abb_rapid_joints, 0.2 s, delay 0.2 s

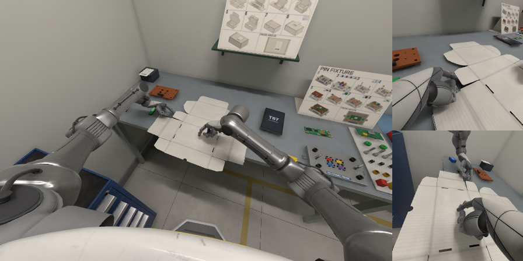R joints 38 23 -47 103 49 -75 19, 569 15 847, -26 5 -96, 64 75 -13, 0, tips 27 86 102, 31 119 131, 5 44 71, -10 41 64. L joints 46 40 -32 54 92 -70 -9, 709 305 819, -41 -45 -79, -88 42 21, 0, tips 27 -86 101, 31 -118 131, 6 -43 70, -11 -41 64. Torso joints 764. Base. Head 10 50. Camera 133 14 1457, 62 11 -77, 17 -99 0
T_ROB_R: MoveAbsJ [38.0,23.1,-46.9,103.2,49.1,-75.2,19.1], vmax, fine, tool0;
T_ROB_R: g_MoveTo 0.0;
T_ROB_R: Set_thumb [27.3,85.7,102.0];
T_ROB_R: Set_index [31.5,118.6,130.9];
T_ROB_R: Set_middle [5.4,43.8,70.5];
T_ROB_R: Set_ring [-10.5,40.6,63.6];
T_ROB_L: MoveAbsJ [45.5,39.8,-32.1,54.2,92.0,-69.7,-8.6], vmax, fine, tool0;
T_ROB_L: g_MoveTo 0.0;
T_ROB_L: Set_thumb [27.3,-85.6,101.4];
T_ROB_L: Set_index [31.0,-118.4,131.2];
T_ROB_L: Set_middle [5.6,-43.3,70.2];
T_ROB_L: Set_ring [-10.7,-40.7,63.5];
Set_torso [763.7];
Set_base [0.0,0.0,0.0];
Set_head [9.7,50.4];

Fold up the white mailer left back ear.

T_ROB_R: MoveAbsJ [38.9,21.8,-47.9,94.3,52.7,-70.2,10.8], vmax, fine, tool0;
T_ROB_R: Set_thumb [27.1,85.6,102.1];
T_ROB_R: Set_index [31.4,118.5,130.9];
T_ROB_R: Set_middle [5.5,43.6,69.5];
T_ROB_R: Set_ring [-10.4,40.6,63.6];
T_ROB_L: MoveAbsJ [41.8,41.5,-31.6,61.7,90.2,-65.2,-3.3], vmax, fine, tool0;
T_ROB_L: Set_thumb [27.1,-85.3,101.6];
T_ROB_L: Set_index [32.0,-119.4,130.3];
T_ROB_L: Set_middle [6.1,-43.0,69.1];
T_ROB_L: Set_ring [-10.7,-40.7,63.6];
Set_head [9.8,50.3];
